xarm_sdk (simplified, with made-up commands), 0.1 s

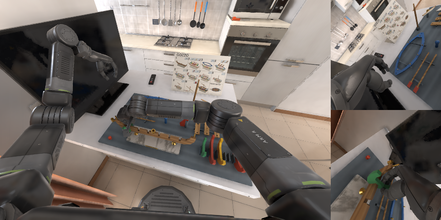R 428 216 994, 30 -5 -95, 23 97 2, 11, tips 15 33 124, 24 59 126, 7 59 125, -10 43 56, -22 42 51. L 597 328 1168, 0 0 -100, -78 63 0, 25, tips 15 -27 124, 24 -67 125, 6 -67 125, -10 -40 66, -22 -39 60. Base. Head 3 47. Camera 73 7 1480, 68 3 -73, 5 -100 0
right.set_servo_cartesian([428.2, 215.9, 993.6, 179.1, 17.7, 166.5])
right.set_gripper_position(101)
right.move_thumb(14.7, 32.8, 124.2)
right.move_index(24.1, 59.0, 125.6)
right.move_middle(6.7, 59.4, 125.4)
right.move_ring(-10.0, 42.7, 55.9)
right.move_little(-22.0, 42.1, 51.1)
left.set_servo_cartesian([596.8, 328.2, 1168.1, -180.0, -0.3, -129.0])
left.set_gripper_position(219)
left.move_thumb(15.1, -26.9, 124.3)
left.move_index(23.5, -66.7, 125.4)
left.move_middle(6.1, -66.6, 125.1)
left.move_ring(-9.7, -40.5, 66.1)
left.move_little(-21.6, -39.1, 59.6)
base.move(0.0, 0.0, 0.0)
head.move(2.8, 46.9)

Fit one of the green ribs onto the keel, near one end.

right.set_gripper_position(140)
right.move_thumb(14.8, 31.3, 124.3)
right.move_index(24.1, 62.5, 125.5)
right.move_middle(6.7, 61.8, 125.4)
right.move_ring(-10.0, 40.7, 57.9)
right.move_little(-22.0, 41.6, 53.1)
left.set_servo_cartesian([596.8, 328.0, 1168.2, -180.0, -0.3, -129.0])
left.set_gripper_position(224)
left.move_thumb(15.2, -26.4, 124.8)
left.move_index(23.5, -66.5, 125.6)
left.move_middle(6.1, -66.9, 125.4)
left.move_ring(-10.2, -40.5, 66.1)
left.move_little(-21.3, -39.1, 60.0)
head.move(2.8, 46.8)
